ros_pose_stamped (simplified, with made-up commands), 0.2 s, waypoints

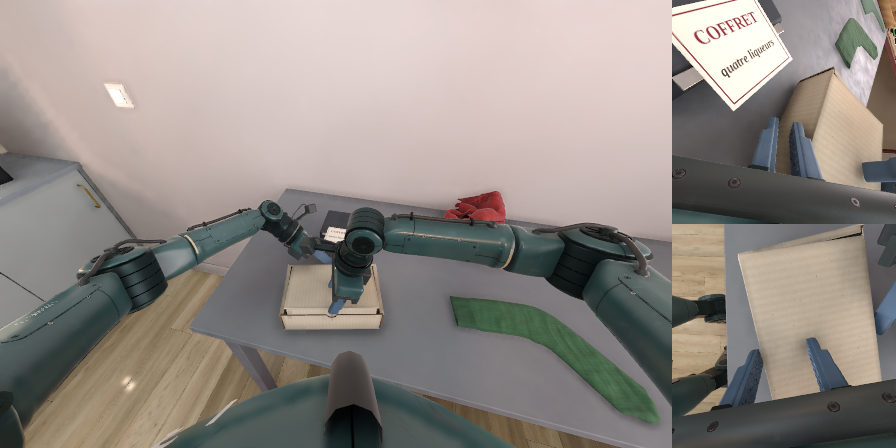R 398 22 100, 1 25 -97, 100 7 3, 50. L 531 39 52, -17 -76 -63, -79 -28 54, 14. Base. Head 3 42. Camera 113 4 571, 74 4 -67, 5 -100 0
right_pose: {position: {x: 0.3984, y: 0.0223, z: 0.1002}, orientation: {x: -0.675, y: -0.726, z: -0.098, w: 0.082}}
right_gripper: {position: 0.0504}
left_pose: {position: {x: 0.5307, y: 0.0390, z: 0.0517}, orientation: {x: 0.790, y: -0.438, z: 0.122, w: 0.412}}
left_gripper: {position: 0.0142}
base: {forward: 0.0000, left: 0.0000, turn_left: 0.000}
head: {pan: 0.048, tilt: 0.733}

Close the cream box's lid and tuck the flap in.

right_pose: {position: {x: 0.3962, y: 0.0202, z: 0.0972}, orientation: {x: -0.675, y: -0.727, z: -0.079, w: 0.100}}
right_gripper: {position: 0.0503}
left_pose: {position: {x: 0.5297, y: 0.0391, z: 0.0512}, orientation: {x: 0.790, y: -0.440, z: 0.120, w: 0.410}}
left_gripper: {position: 0.0143}
base: {forward: -0.0001, left: 0.0001, turn_left: 0.000}
head: {pan: 0.050, tilt: 0.733}
